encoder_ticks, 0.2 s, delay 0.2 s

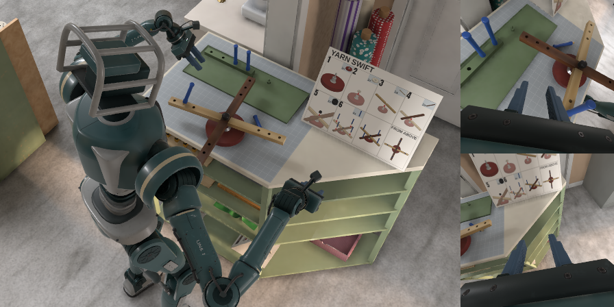R joints -45 67 46 128 -108 49 5, 422 -394 219, 74 20 -64, 27 -96 1, 42. L joints 26 52 -14 104 -100 81 -24, 491 278 173, 34 -50 -79, -76 -64 8, 34. Torso joints 474. Base. Camera -309 -918 1598, 36 46 -81, 79 -61 1
1541,2806,2567,3500,814,2605,2108,42,2342,2641,1889,3237,906,2966,1769,34,474,0,0,2048

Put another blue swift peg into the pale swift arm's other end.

1541,2807,2569,3501,815,2607,2109,42,2299,2701,1913,3390,1003,3058,1830,34,473,0,0,2048
